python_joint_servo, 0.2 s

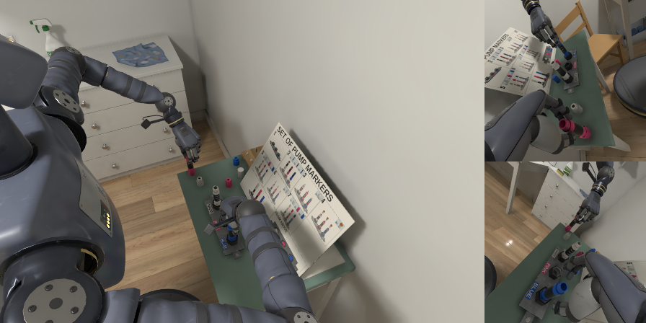R joints 67 25 -101 100 75 -37 -15, 398 53 115, -1 3 -100, 0 100 3, 44, tips 15 17 124, 24 76 125, 6 77 125, -10 40 62, -21 40 56. L joints 30 83 -68 96 127 -41 -89, 369 399 93, 0 0 -100, -34 94 0, 19, tips 15 -29 125, 24 -62 126, 7 -63 125, -10 -40 66, -21 -39 60. Torso joints 823. Camera 243 -423 929, 26 63 -73, 91 -41 -3
right.servo_j([1.166, 0.435, -1.764, 1.751, 1.306, -0.640, -0.263])
right.gripper.move(0.044)
right.move_thumb(0.015, 0.017, 0.124)
right.move_index(0.024, 0.076, 0.125)
right.move_middle(0.006, 0.077, 0.125)
right.move_ring(-0.010, 0.040, 0.062)
right.move_little(-0.021, 0.040, 0.056)
left.servo_j([0.525, 1.451, -1.194, 1.676, 2.217, -0.710, -1.561])
left.gripper.move(0.019)
left.move_thumb(0.015, -0.029, 0.125)
left.move_index(0.024, -0.062, 0.126)
left.move_middle(0.007, -0.063, 0.125)
left.move_ring(-0.010, -0.040, 0.066)
left.move_little(-0.021, -0.039, 0.060)
torso.move(0.823)

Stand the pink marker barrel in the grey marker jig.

right.servo_j([1.239, 0.478, -1.752, 1.818, 1.356, -0.671, -0.242])
right.gripper.move(0.045)
right.move_thumb(0.015, 0.016, 0.124)
right.move_ring(-0.010, 0.040, 0.064)
right.move_little(-0.021, 0.039, 0.058)
left.servo_j([0.527, 1.454, -1.193, 1.682, 2.214, -0.711, -1.556])
left.gripper.move(0.004)
left.move_thumb(0.015, -0.028, 0.124)
left.move_middle(0.007, -0.060, 0.125)
torso.move(0.822)
